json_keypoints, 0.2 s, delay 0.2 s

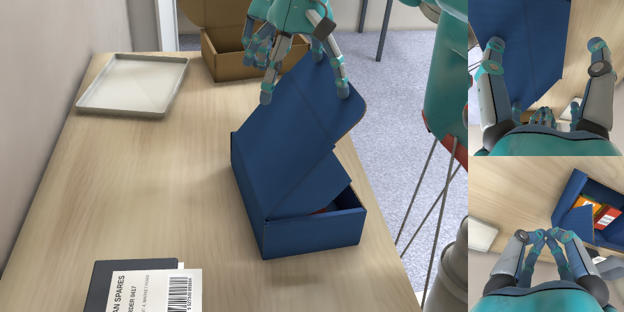R 466 -202 179, 18 13 -98, 43 88 19, 5, tips 0 -9 123, 9 0 124, 0 10 123, -10 0 123. L 473 -30 242, 2 -1 -100, 73 68 1, 126, tips 0 77 121, 77 0 121, 0 -77 121, -76 0 121. Base. Camera 698 552 573, -18 -77 -61, -97 23 0
{"right": {"points": [444.2, -216.9, 295.9, 460.5, -212.7, 176.4, 471.2, -190.7, 181.3], "thumb": [0.0, -8.8, 123.1], "index": [8.5, 0.0, 123.6], "middle": [0.0, 9.6, 123.4], "ring": [-10.2, 0.0, 123.3]}, "left": {"points": [470.3, -28.9, 362.4, 526.5, 19.6, 243.2, 419.5, -79.9, 241.8], "thumb": [0.0, 76.5, 120.8], "index": [76.7, 0.0, 121.1], "middle": [0.0, -76.5, 121.1], "ring": [-76.4, 0.0, 121.2]}, "base": [0.0, 0.0, 0.000]}

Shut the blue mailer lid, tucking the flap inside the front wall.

{"right": {"points": [514.5, -216.5, 292.9, 523.6, -207.7, 173.2, 527.2, -188.3, 176.6], "thumb": [0.0, -2.7, 122.3], "index": [0.6, 0.0, 121.7], "middle": [0.0, 1.3, 122.2], "ring": [-2.1, 0.0, 122.0]}, "left": {"points": [470.1, -28.9, 362.2, 526.5, 19.7, 243.0, 419.4, -79.7, 241.4], "thumb": [0.0, 76.8, 121.6], "index": [76.5, 0.0, 121.2], "middle": [0.0, -77.3, 120.2], "ring": [-76.3, 0.0, 121.4]}}
